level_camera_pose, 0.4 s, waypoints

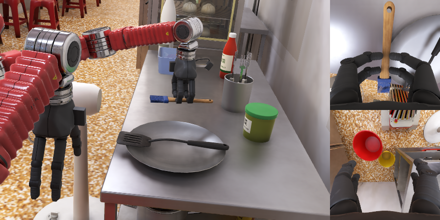R -170 431 619, 0 100 0, 5 0 100, 126, tips 18 -74 147, 18 74 147, -18 74 147, -18 -74 147. L 98 494 1144, 3 100 2, 15 1 -99, 11, tips 18 15 130, 18 -12 130, -18 -16 130, -18 17 130. Camera 1331, 4 42 91, 100 -9 0
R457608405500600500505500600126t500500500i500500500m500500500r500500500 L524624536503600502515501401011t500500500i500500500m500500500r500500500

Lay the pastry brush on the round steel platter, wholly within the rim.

L522627514500600499499499400000t500495497i500507496m500506497r500493497
